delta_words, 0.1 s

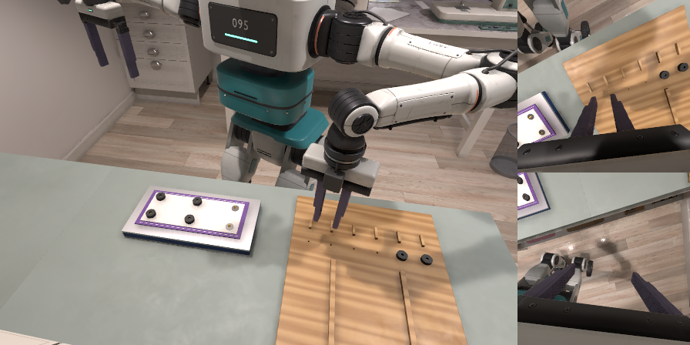R -402 357 842, 0 100 0, -82 0 57, 128. L 146 509 416, 0 100 0, 89 1 -46, 31. Base. Camera 587, 0 67 74, 100 0 0

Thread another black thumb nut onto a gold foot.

R right 0 tipaway 0 L right 45 up 1 near 13 ccw 9 tipright 1 B500500500
